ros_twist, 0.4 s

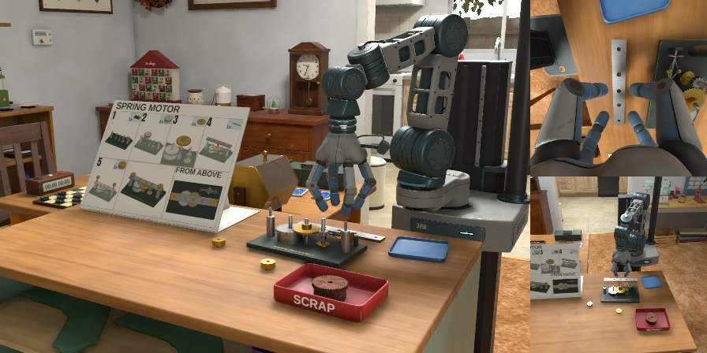R 433 -125 68, 0 0 -100, 66 -75 0, 55, tips 0 -37 157, 37 0 158, 0 37 157, -37 0 157. Base. Camera 1602 384 423, -84 -50 -23, -51 86 -1

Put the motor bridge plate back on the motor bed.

twist: {linear: {x: 0.001, y: -0.002, z: -0.018}, angular: {x: 0.00, y: 0.00, z: 0.00}}
gripper: {position: 0.055}
thumb: {thumb_x: 0.000, thumb_y: 0.000, thumb_z: 0.000}
index: {index_x: 0.000, index_y: 0.000, index_z: 0.000}
middle: {middle_x: 0.000, middle_y: 0.000, middle_z: 0.000}
ring: {ring_x: 0.000, ring_y: 0.000, ring_z: 0.000}
cmd_vel: {linear: {x: 0.000, y: 0.000}, angular: {z: 0.000}}
